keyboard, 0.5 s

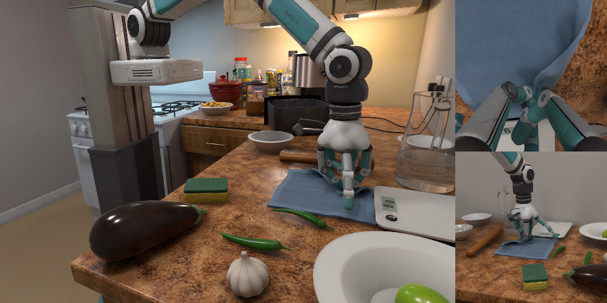R 243 263 541, 5 100 0, 100 -5 4, 6, tips 0 -3 143, -20 7 93, 8 13 148, -7 13 148, -111 -36 130. Camera 285, -1 31 95, 100 3 0

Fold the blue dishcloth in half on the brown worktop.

> a2 r12 s3 k1 q2 x4
